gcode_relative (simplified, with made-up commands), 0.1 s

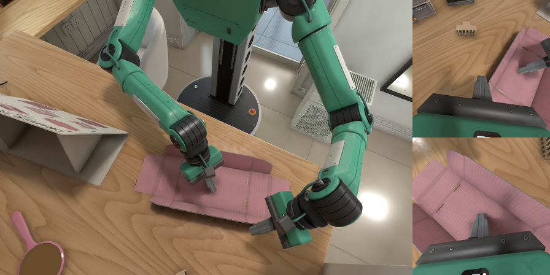R 628 269 18, 22 47 -86, 91 -42 0, 0. L 687 421 86, 42 -43 -80, -73 -68 -3, 0. Base. Camera 806 335 707, -41 -21 -89, -48 88 2

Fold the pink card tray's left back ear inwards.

T2 G91 G1 X3.3 Y8.7 Z-0.3 A0.2 B0.5 C3.0 S0.0
